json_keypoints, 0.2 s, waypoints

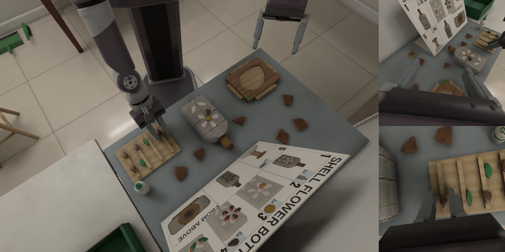R 513 -59 31, 42 22 -88, 46 -89 0, 29. L 413 311 245, 72 -33 -60, -52 -84 -16, 94. Base. Camera 780 1 675, -39 6 -92, 20 98 -2
{"right": {"points": [462.4, -84.6, 136.5, 502.0, -36.7, 31.0, 524.5, -80.4, 31.0]}, "left": {"points": [326.2, 351.7, 317.8, 383.2, 263.8, 236.0, 442.8, 359.2, 254.6]}, "base": [0.0, 0.0, 0.000]}

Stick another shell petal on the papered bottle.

{"right": {"points": [461.5, -84.6, 135.8, 501.4, -36.9, 30.3, 523.8, -80.6, 30.4]}, "left": {"points": [325.9, 351.7, 317.9, 382.9, 263.8, 236.1, 442.5, 359.2, 254.8]}, "base": [0.1, -0.1, 0.000]}
